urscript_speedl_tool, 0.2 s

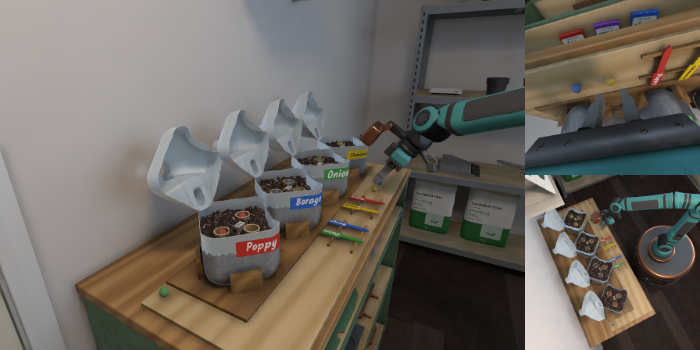R 361 375 934, -49 82 30, -52 0 -85, 29. Camera 436, -1 36 93, 100 2 0

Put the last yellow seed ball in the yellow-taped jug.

speedl(in_tool([0.007, -0.002, 0.016, 0.00, 0.00, 0.00]), a=5)
rq_move(188)
